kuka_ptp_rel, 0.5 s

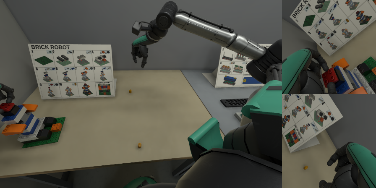R joints 106 80 -86 115 79 -70 32, 492 -313 245, 0 0 -100, 100 10 0, 22, tips 15 21 124, 15 73 125, 7 44 74, -10 40 66, -22 39 60. L joints 92 59 -84 108 67 -62 27, 551 193 178, 8 10 -99, -91 42 -3, 16, tips 18 -25 107, 18 -67 108, 6 -45 63, -10 -42 56, -22 -42 51. Torso joints 282. Base. Head -34 40. Camera 107 -48 491, 58 -43 -69, -56 -82 5

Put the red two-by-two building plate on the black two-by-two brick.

R: PTP_REL {A1 0.02, A2 -0.05, A3 0.02, A4 0.05, A5 -0.04, A6 -0.07, A7 0.09}
R: GRIP(21.9)
L: PTP_REL {A1 -0.29, A2 0.07, A3 -0.10, A4 0.07, A5 -0.29, A6 0.30, A7 0.12}
L: GRIP(1.0)
L: SET_thumb({thumb_x 0.3, thumb_y 3.7, thumb_z 5.5})
L: SET_index({index_x -1.7, index_y -5.2, index_z 6.8})
